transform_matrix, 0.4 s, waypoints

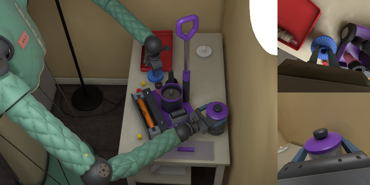R 930 -54 125, 87 50 0, 50 -87 -1, 100. L 641 258 79, 0 0 -100, 34 -94 0, 30. Base. Camera 691 -1118 1652, -7 62 -78, 100 0 -8
right matrix: 0.001 0.501 0.865 0.930 -0.009 -0.865 0.501 -0.054 1.000 -0.008 0.004 0.125; gripper: 0.100
left matrix: 0.940 0.341 -0.004 0.641 0.341 -0.940 -0.003 0.258 -0.005 0.002 -1.000 0.079; gripper: 0.030
base: 0.000 0.000 0.000

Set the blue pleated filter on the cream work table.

right matrix: 0.008 0.505 0.863 0.930 -0.010 -0.863 0.506 -0.053 1.000 -0.013 -0.002 0.121; gripper: 0.090
left matrix: 0.940 0.341 -0.001 0.655 0.341 -0.940 -0.004 0.272 -0.002 0.003 -1.000 0.035; gripper: 0.000
